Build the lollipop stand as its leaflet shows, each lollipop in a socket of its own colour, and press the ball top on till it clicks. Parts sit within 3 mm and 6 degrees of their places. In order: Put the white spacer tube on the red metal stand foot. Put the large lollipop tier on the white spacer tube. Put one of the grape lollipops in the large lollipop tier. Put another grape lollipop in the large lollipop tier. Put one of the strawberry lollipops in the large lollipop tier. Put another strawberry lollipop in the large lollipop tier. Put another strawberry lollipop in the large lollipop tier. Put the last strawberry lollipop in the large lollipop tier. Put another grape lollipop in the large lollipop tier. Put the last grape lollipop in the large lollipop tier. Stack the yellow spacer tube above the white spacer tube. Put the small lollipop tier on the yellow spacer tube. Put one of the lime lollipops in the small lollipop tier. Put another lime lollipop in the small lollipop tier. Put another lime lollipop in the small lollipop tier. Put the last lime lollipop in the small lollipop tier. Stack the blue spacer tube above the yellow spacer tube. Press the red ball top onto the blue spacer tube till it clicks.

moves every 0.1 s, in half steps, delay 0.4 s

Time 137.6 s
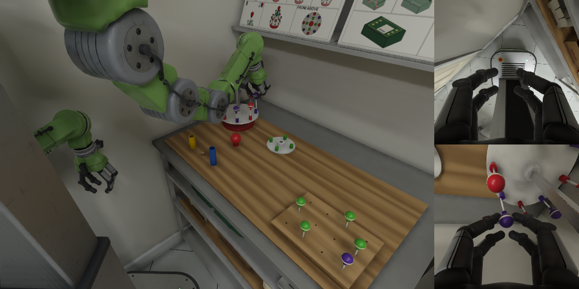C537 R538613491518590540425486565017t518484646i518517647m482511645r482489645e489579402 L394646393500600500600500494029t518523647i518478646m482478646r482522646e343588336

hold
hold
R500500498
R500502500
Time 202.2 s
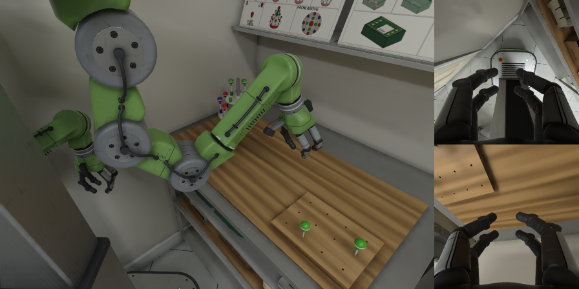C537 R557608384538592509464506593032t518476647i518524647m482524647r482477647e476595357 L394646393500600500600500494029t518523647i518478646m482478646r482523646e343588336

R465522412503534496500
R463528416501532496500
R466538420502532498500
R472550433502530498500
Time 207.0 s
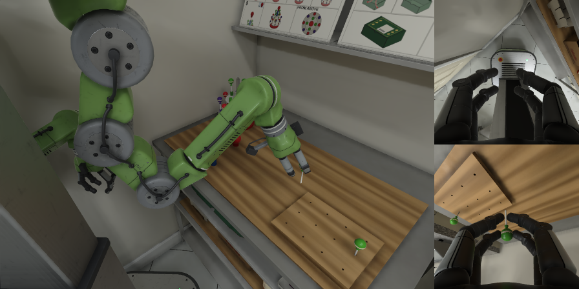C537 R548611373545589505487501599003t518489645i518508644m482517646r482483646e459600350 L394646393500600500600500494029t518523647i518478646m482478646r482523646e343588336

R479480591502470500500
R477480592500468500500
R475480590500468500500
R471478590502468502500
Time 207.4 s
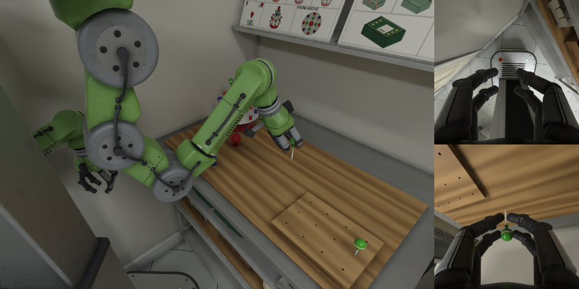C537 R546607393543589516465500594003t518489645i518508644m482517646r482483646e465599353 L394646393500600500600500494029t518523647i518478646m482478646r482523646e343588336

R471478590502468502500
R471480590502468500500
R471480590502470500500
R471478590502470500500
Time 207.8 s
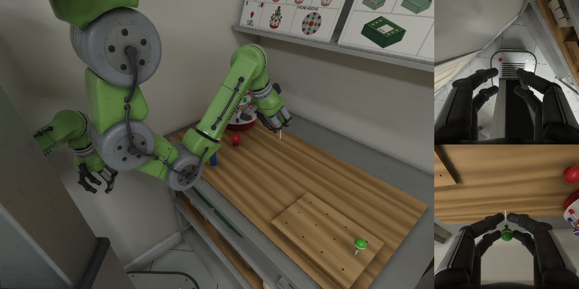C537 R540603416537589526442501581003t518489645i518508644m482517646r482483646e472596361 L394646393500600500600500494029t518523647i518478646m482478646r482522646e343588336

R473478590502468500500
R473480590502468500500
R473480590502470500500
R473480590502470500500
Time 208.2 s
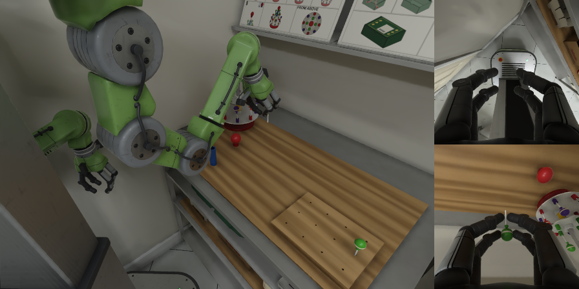C537 R535599434531589532427501568003t518489645i518508644m482517646r482483646e475593368 L394646393500600500600500494029t518523647i518478646m482478646r482523646e343588336

R471484590502468500500
R473488590502470500500
R476494580502474500500
R482502565502478500500
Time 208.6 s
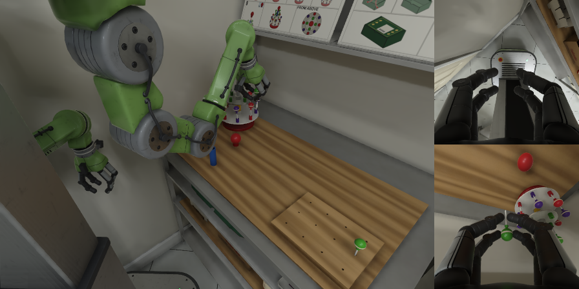C537 R529595454523589539413501550003t518489645i518508644m482517646r482483646e480589379 L394646393500600500600500494029t518523647i518478646m482478646r482522646e343588336

R489514538502484500500
R494522515
R500516502502498502500
hold
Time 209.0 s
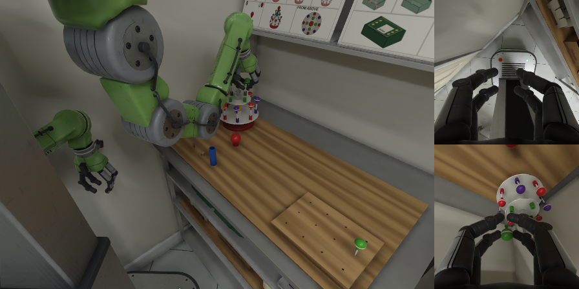C537 R523594472514589542405501531003t518489645i518508644m482517646r482483646e483583391 L394646393500600500600500494029t518523647i518478646m482478646r482523646e343588336

R500500498502500500500
hold
hold
hold
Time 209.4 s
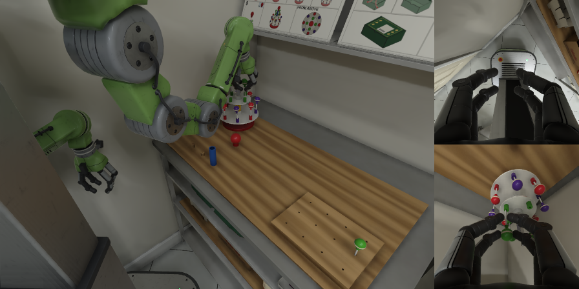C537 R522597477511589544403500526003t518489645i518508644m482517646r482483646e483583393 L394646393500600500600500494029t518523647i518478646m482478646r482523646e343588336

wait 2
R500496496
hold
R498496496
R498498496
hold
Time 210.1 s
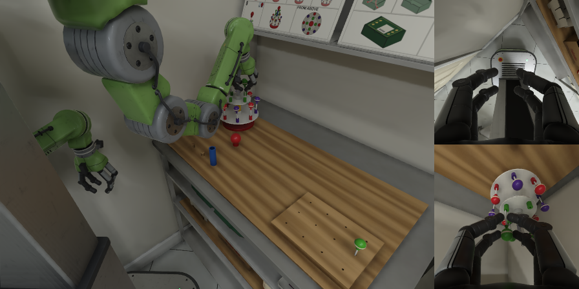C537 R522597477512589544403500526003t518489645i518508644m482517646r482483646e483583393 L394646393500600500600500494029t518523647i518478646m482478646r482522646e343588336

hold
hold
R496500502
R495500507
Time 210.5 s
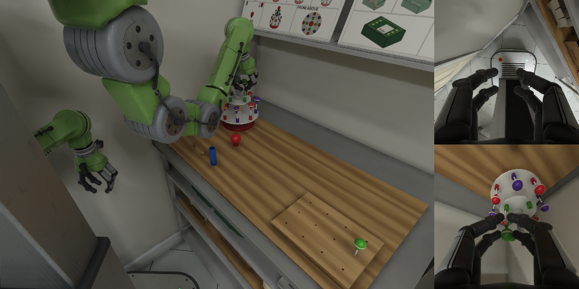C537 R522597476512589544403500526003t518489645i518508644m482517646r482483646e483583392 L394646393500600500600500494029t518523647i518478646m482478646r482522646e343588336

R497502506
R498504502
R498508500498500500500
R500508498
R500508500496500500500
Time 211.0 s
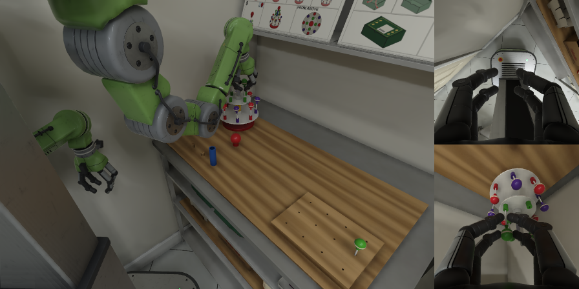C537 R521597477512589544403500526003t518489645i518508644m482517646r482483646e483583393 L394646393500600500600500494029t518523647i518478646m482478646r482522646e343588336

R500508500494500501500
R498508502
R500510500496500500500
R500508500
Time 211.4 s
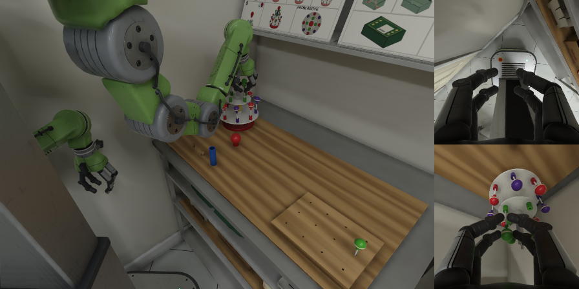C537 R522599478511590543403500526003t518489645i518508644m482517646r482483646e483583393 L394646393500600500600500494029t518523647i518478646m482478646r482523646e343588336

R500504498
hold
R498498498
hold
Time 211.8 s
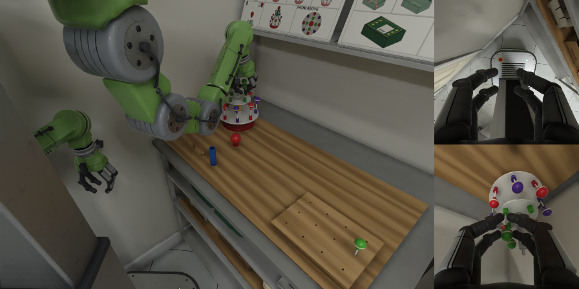C537 R522602478511591539403501525003t518489645i518508644m482517646r482483646e483583394 L394646393500600500600500494029t518523647i518478646m482478646r482522646e343588336

hold
hold
Rt500499500i500501500m500493498r500507498
Rt500494501i500507501m500498499r500501499
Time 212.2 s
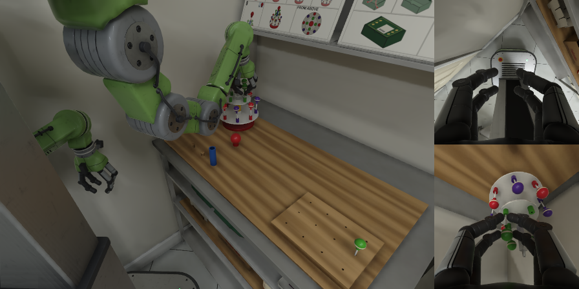C537 R522602478511591539403500525003t518489645i518508644m482517646r482483646e483583394 L394646393500600500600500494029t518523647i518478646m482478646r482522646e343588336

Rt500489502i500513502m500504500r500495500
R500496496t500489501i500514502m500506500r500493500
R500478496500502500500m500507500r500494500
R501462490500506500500m500504500
R506464465500514500500r500499500
R514478436500522498500
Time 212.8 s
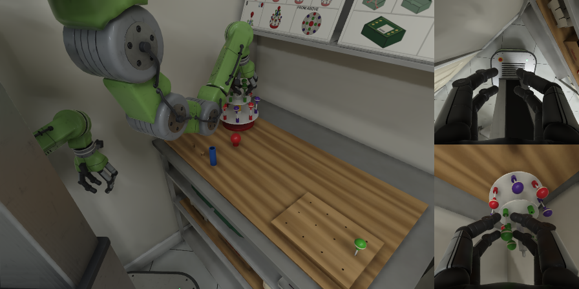C537 R522602478511591539403501525019t518481646i518516646m482519646r482480646e483583394 L394646393500600500600500494029t518523647i518478646m482478646r482523646e343588336

R522492417501528496500
R525504406501532496500
R526512402500534498500
R528516402500534498500
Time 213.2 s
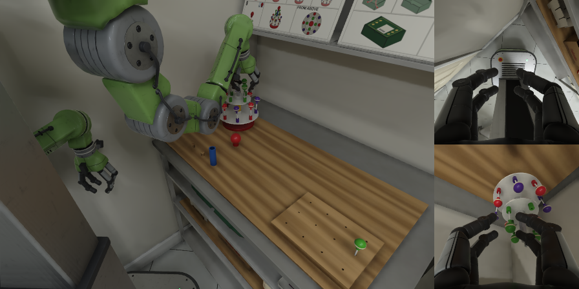C537 R523596473514591539405501533031t518477646i518523646m482524646r482476647e483582394 L394646393500600500600500494029t518523647i518478646m482478646r482522646e343588336

R528520404500534496500
R526520404500536496500
R526520404500536496500
R528520404500534496500
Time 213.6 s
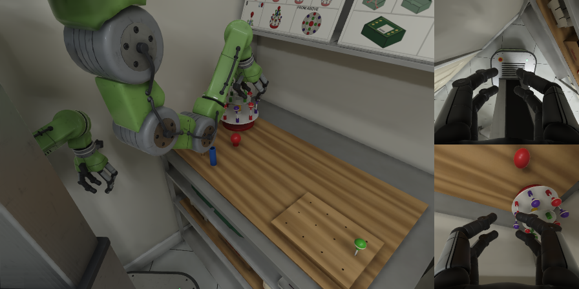C537 R530598451526590535417502556031t518477646i518524646m482524646r482476647e479589379 L394646393500600500600500494029t518523647i518478646m482478646r482523646e343588336

R529520406500534496500
R529520406501534496500
R530522404500536496500
R531520406500536496500
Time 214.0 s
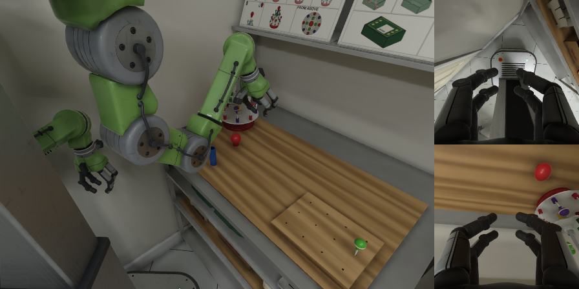C537 R535602433535589528432504573031t518476646i518524646m482524646r482476647e475593370 L394646393500600500600500494029t518523647i518478646m482478646r482522646e343588336

R529520408500534496500
R529520408500534496500
R531522407500536496500
R531520407501536494500
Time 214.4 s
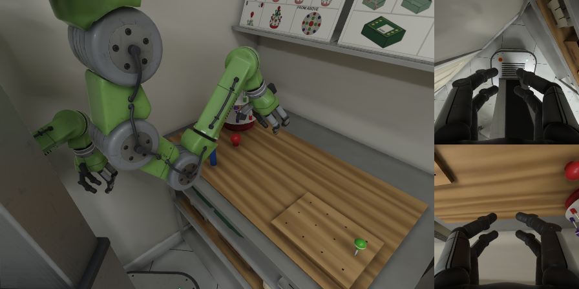C537 R542606413544588519452504588031t518476646i518524646m482524646r482476647e470598361 L394646393500600500600500494029t518523647i518478646m482478646r482523646e343588336

R531520407501534494500
R531520407500534496500
R533520409500534496500
R533520409500536496500
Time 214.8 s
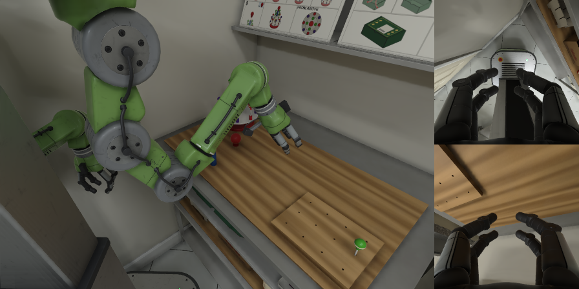C537 R549611393550586508476504597031t518477646i518524646m482524646r482476647e465600354 L394646393500600500600500494029t518523647i518478646m482478646r482522646e343588336

R533520409500536496500
R533520407500534496500
R533520407501534496500
R535520409501534496500
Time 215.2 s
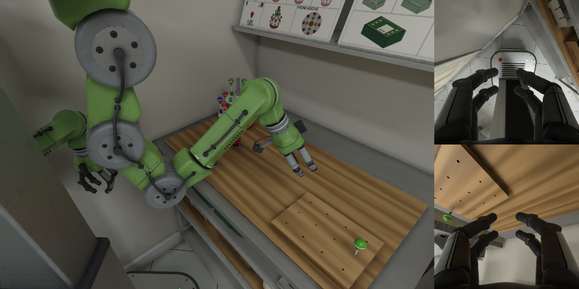C537 R556615373553585496501504600031t518477646i518524646m482524646r482476647e462602351 L394646393500600500600500494029t518523647i518478646m482478646r482523646e343588336

R535522409500534496500
R535526409500534496500
R534530415499534494500
R531532424500532496500
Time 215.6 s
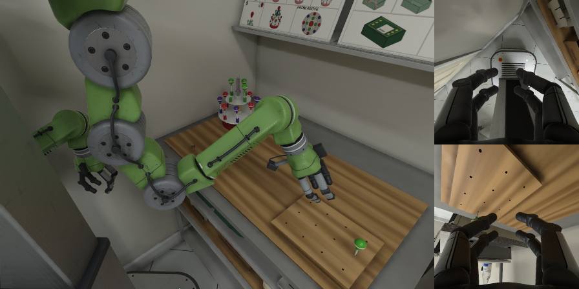C537 R563620353552584484526502597031t518477646i518524646m482524646r482476647e463603350 L394646393500600500600500494029t518523647i518478646m482478646r482522646e343588336

R522534447500524496500
R512536470500514498500
R504534487500506498500
R500530498
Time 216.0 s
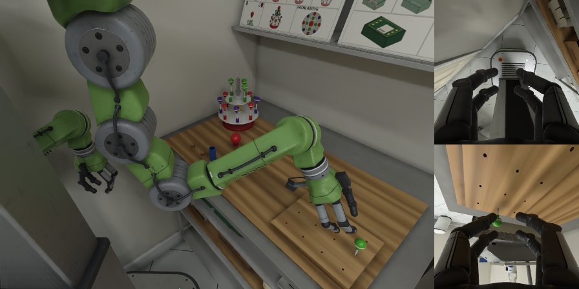C537 R570626334549583472549501587031t518477646i518524646m482524646r482476647e467603350 L394646393500600500600500494029t518523647i518478646m482478646r482522646e343588336

R496520500
hold
hold
hold
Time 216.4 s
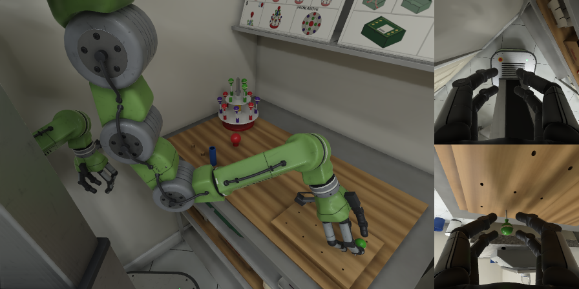C537 R573633328547582468557500582031t518477646i518524646m482524646r482476647e470603349 L394646393500600500600500494029t518523647i518478646m482478646r482522646e343588336

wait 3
R498498502
hold
R500500502
hold
hold
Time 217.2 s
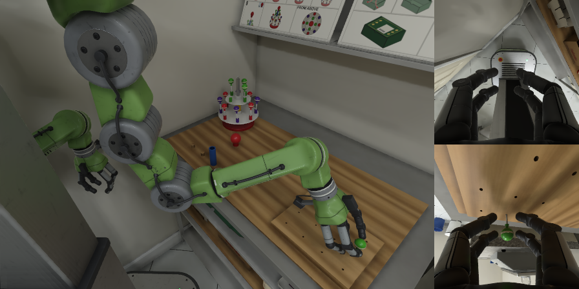C537 R572635328547582468557500582031t518477646i518524646m482524646r482476647e468604349 L394646393500600500600500494029t518523647i518478646m482478646r482523646e343588336

R498498498t500502500i500498500m500498500r500503500
R496496499t500507500i500492500m500492500r500508500
Rt500503500i500498500m500497500r500502500
Rt500504499i500493498m500493498r500507498
R500500500t500501500i500498500m500498500r500502500
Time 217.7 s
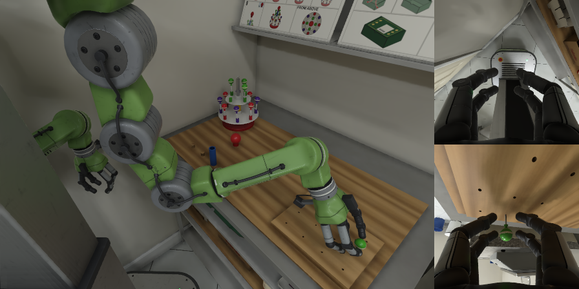C537 R573635328547582468557500582031t518477646i518524646m482524646r482476647e469604349 L394646393500600500600500494029t518523647i518478646m482478646r482522646e343588336

Rt500503500i500496500m500496500r500504500
Rt500503501m500501501r500499501
R498496500t500503501i500496501r500499500
R498478500t500499500i500500501m500499499r500502499
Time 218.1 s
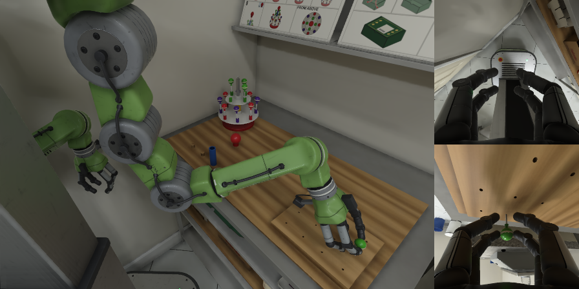C537 R572635328547582468557500582022t518481646i518519646m482519646r482481646e468604349 L394646393500600500600500494029t518523647i518478646m482478646r482522646e343588336

R498458500t500502499i500496498m500493498r500508498
R498448500i500495497m500492497r500509497
R497446504500498500500t500504499i500495498m500492498
R487448524500490500500m500492498r500508498
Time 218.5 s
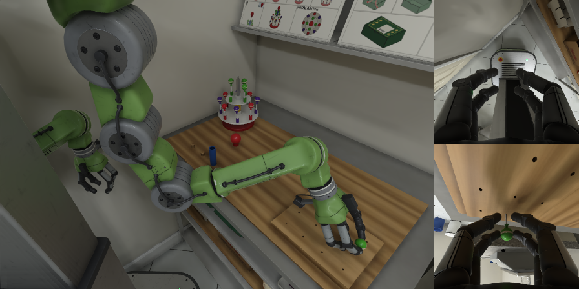C537 R572635328547582468557500582014t518485647i518515646m482519647r482481647e468604349 L394646393500600500600500494029t518523647i518478646m482478646r482522646e343588336

R475454545500484500500
R464462567500478500500
R458468582500474500500
R456474586500474500500
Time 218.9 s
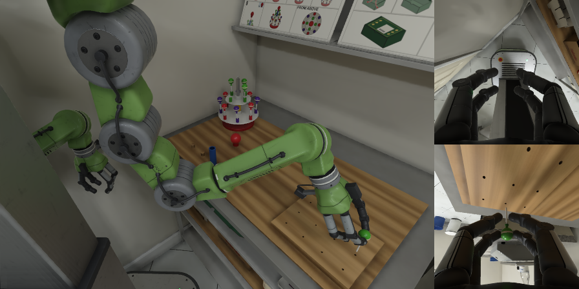C537 R572625329548582468556500583008t518487646i518510644m482518646r482483646e471603349 L394646393500600500600500494029t518523647i518478646m482478646r482522646e343588336

R457478588500474502500
R457482590500472502500
R457484590500472500500
R457484588500472500500
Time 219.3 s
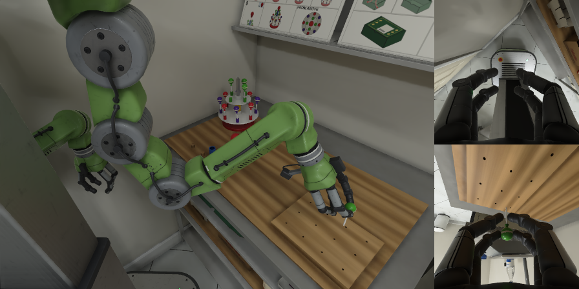C537 R565616342552582476543500590005t518488645i518509644m482518647r482483647e466602350 L394646393500600500600500494029t518523647i518478646m482478646r482523646e343588336

R457484588502472500500
R457484590502472502500
R457484588500472502500
R459484590502472500500
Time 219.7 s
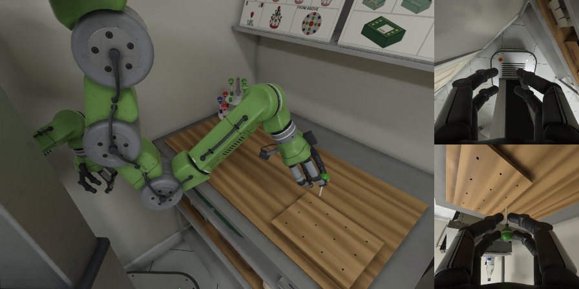C537 R556612362556582486524500597005t518488645i518509644m482518647r482483647e460602350 L394646393500600500600500494029t518523647i518478646m482478646r482523646e343588336

R459484590502472500500
R459484590500472502500
R459484590500472502500
R459484590502472502500
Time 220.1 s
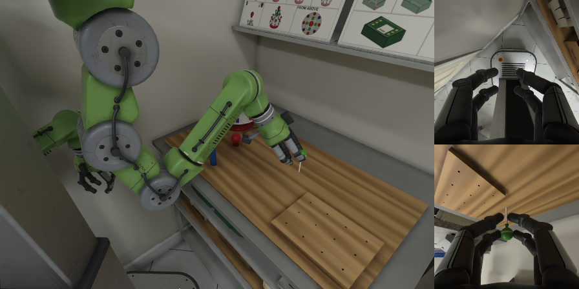C537 R546608383558582498502501600005t518488645i518509644m482518647r482483647e458601349 L394646393500600500600500494029t518523647i518478646m482478646r482522646e343588336

R459482590502472500500
R459484590502472500500
R459484590502472502500
R461484590500472502500
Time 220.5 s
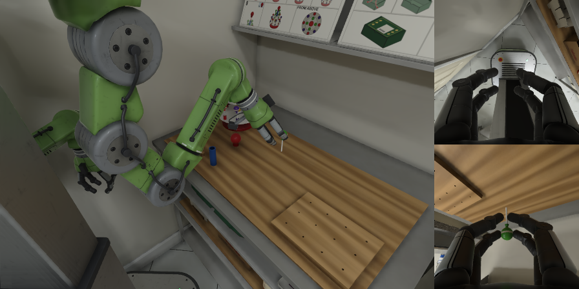C537 R539605401557582508484501599005t518488645i518509644m482518647r482483647e460600352 L394646393500600500600500494029t518523647i518478646m482478646r482523646e343588336

R461482590500472500500
R461482590502472500500
R460482588502472500500
R461482590502472500500
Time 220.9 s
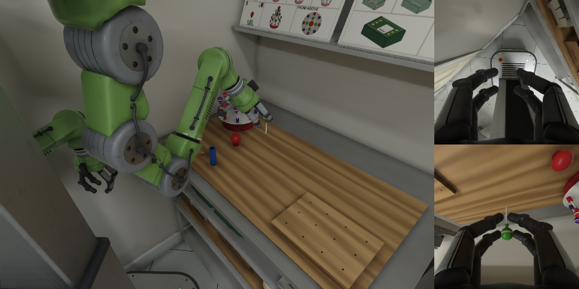C537 R530602420554582520465500594005t518488645i518509644m482518647r482483647e464599358 L394646393500600500600500494029t518523647i518478646m482478646r482522646e343588336

R461482590502472502500
R461482590502472502500
R461484590502472500500
R463486589502472500500
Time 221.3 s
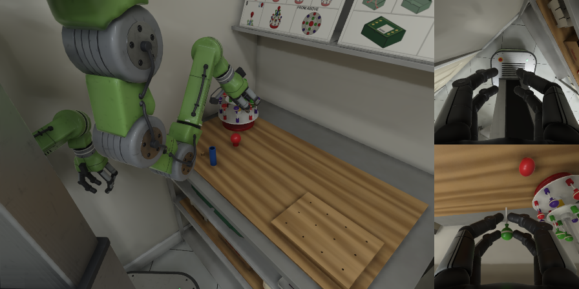C537 R521598440549582530447501585005t518488645i518509644m482518647r482483647e466597368 L394646393500600500600500494029t518523647i518478646m482478646r482522646e343588336

R462490587500474500500
R467498579502476500500
R474506564502480500500
R483516538502486502500
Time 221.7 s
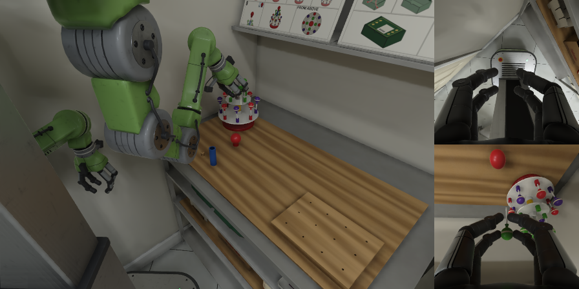C537 R513595460542582539431500573005t518488645i518509644m482518647r482483647e468593379 L394646393500600500600500494029t518523647i518478646m482478646r482523646e343588336

R492522517502492502500
R498518502
hold
hold
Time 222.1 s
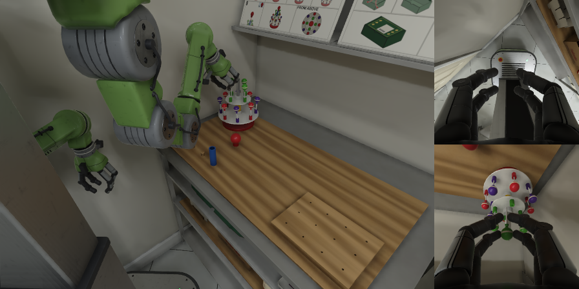C537 R505595478534582546419501559005t518488645i518509644m482518647r482483647e469590390 L394646393500600500600500494029t518523647i518478646m482478646r482523646e343588336

hold
hold
hold
hold
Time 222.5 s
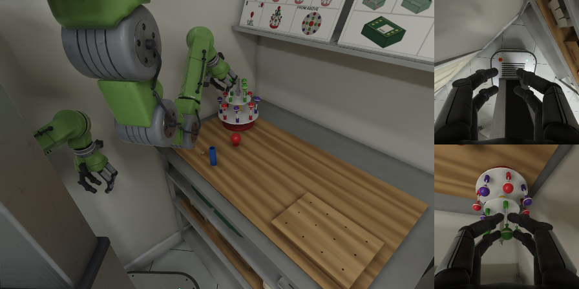C537 R504598480533582547418500557005t518488645i518509644m482518647r482483647e468591389 L394646393500600500600500494029t518523647i518478646m482478646r482523646e343588336

R501498496
hold
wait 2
R500500500
R504500501
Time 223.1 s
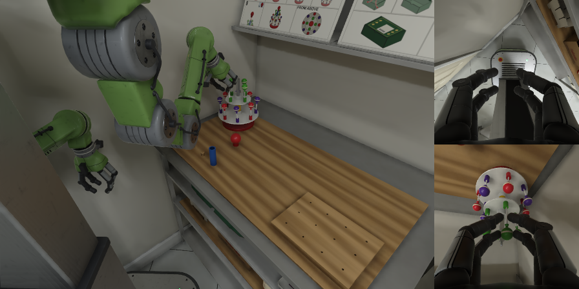C537 R505598479532582547418500557005t518488645i518509644m482518647r482483647e468591389 L394646393500600500600500494029t518523647i518478646m482478646r482522646e343588336

R506502503
R504502501
R502502500
R500504498
R498508498500500498500
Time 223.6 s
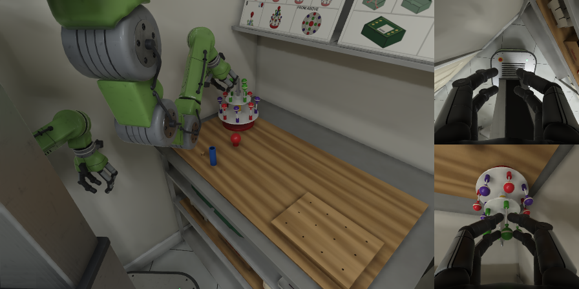C537 R505598480532582547418500557005t518488645i518509644m482518647r482483647e469591389 L394646393500600500600500494029t518523647i518478646m482478646r482522646e343588336

R498510498
R498510498
R500510498
R500510498502500498500
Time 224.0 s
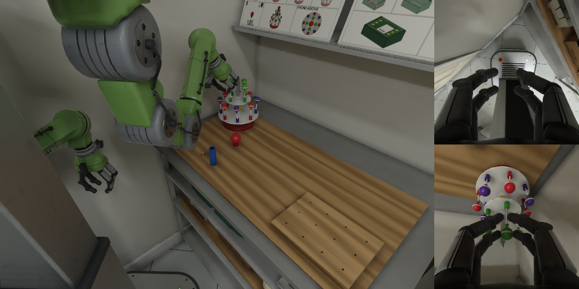C537 R506600480533582547418500557005t518488645i518509644m482518647r482483647e469591389 L394646393500600500600500494029t518523647i518478646m482478646r482522646e343588336

R500508496
R500504496
R500500498
hold
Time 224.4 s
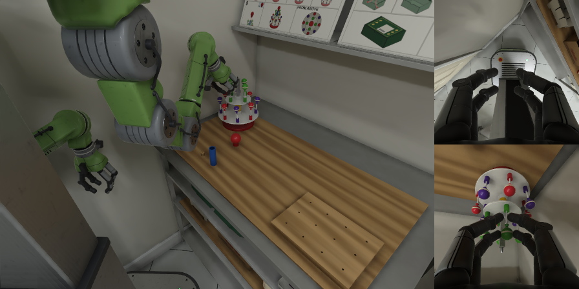C537 R506602480533582547418501557005t518488645i518509644m482518647r482483647e468592388 L394646393500600500600500494029t518523647i518478646m482478646r482523646e343588336

hold
hold
Rt500499500i500501500m500493498r500507498
R498498498500498500500t500495501i500506501m500498499r500502499
